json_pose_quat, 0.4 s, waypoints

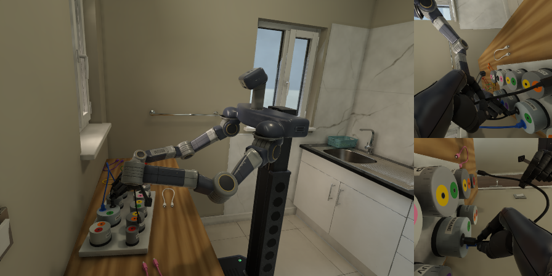R 716 41 954, 71 29 -64, -21 96 21, 0, tips 10 37 125, 17 52 126, 6 44 69, -10 42 61, -22 40 56. L 629 153 1053, 49 -59 -64, 77 64 0, 0, tips 18 -40 107, 19 -53 109, 7 -45 63, -10 -43 56, -22 -42 51. Base. Camera 604 1044 1504, -28 -92 -26, -96 28 6
{"right": {"position": [0.716, 0.041, 0.954], "rotation": [0.402, -0.052, 0.904, 0.139], "gripper": 0.000, "thumb": [0.010, 0.037, 0.125], "index": [0.017, 0.052, 0.126], "middle": [0.006, 0.044, 0.069], "ring": [-0.010, 0.042, 0.061], "little": [-0.022, 0.040, 0.056]}, "left": {"position": [0.629, 0.153, 1.053], "rotation": [0.382, 0.385, 0.821, -0.179], "gripper": 0.000, "thumb": [0.018, -0.040, 0.107], "index": [0.019, -0.053, 0.109], "middle": [0.007, -0.045, 0.063], "ring": [-0.010, -0.043, 0.056], "little": [-0.022, -0.042, 0.051]}, "base": [0.000, 0.000, 0.000]}

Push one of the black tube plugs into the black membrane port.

{"right": {"position": [0.715, 0.031, 0.931], "rotation": [0.395, -0.053, 0.907, 0.135], "thumb": [0.016, 0.049, 0.121], "index": [0.018, 0.041, 0.122], "little": [-0.021, 0.040, 0.055]}, "left": {"position": [0.630, 0.153, 1.052], "rotation": [0.381, 0.385, 0.821, -0.179], "gripper": 0.001, "thumb": [0.022, -0.065, 0.087], "index": [0.025, -0.028, 0.087], "little": [-0.021, -0.042, 0.051]}}
